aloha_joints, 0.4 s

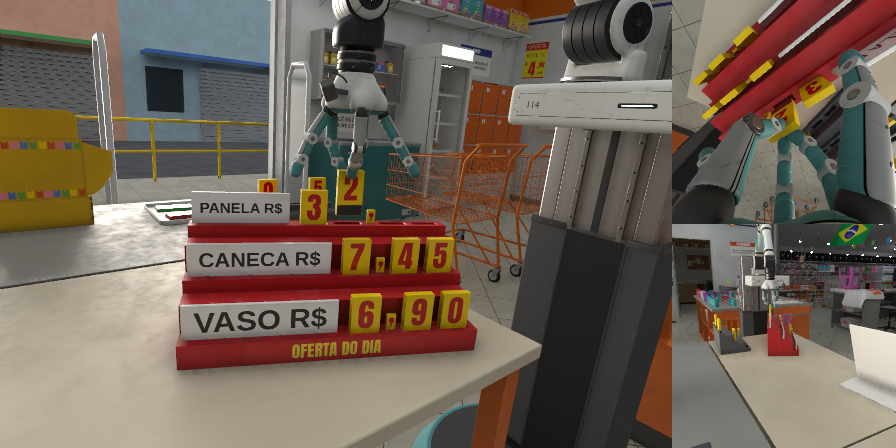R joints 10 33 109 0 38 98, 558 -92 253, -1 0 -100, -32 -95 0, 8, tips 0 -11 146, 92 -30 144, 6 10 146, -7 11 145, -100 -32 140. Torso joints 857. Base. Camera 924 474 338, -50 -82 -26, -86 51 6
[0.182, 0.578, 1.897, -0.004, 0.672, 1.714, 0.05, 0.000, -0.011, 0.146, 0.092, -0.030, 0.144, 0.006, 0.010, 0.146, -0.007, 0.011, 0.145, -0.100, -0.032, 0.140, 0.857, 0.000, 0.000, 0.000]

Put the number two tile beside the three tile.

[0.184, 0.587, 1.897, 0.000, 0.661, 1.708, 0.07, 0.000, 0.017, 0.125, 0.092, -0.030, 0.144, -0.006, -0.012, 0.129, 0.005, -0.010, 0.129, -0.100, -0.032, 0.140, 0.857, 0.000, 0.000, 0.000]
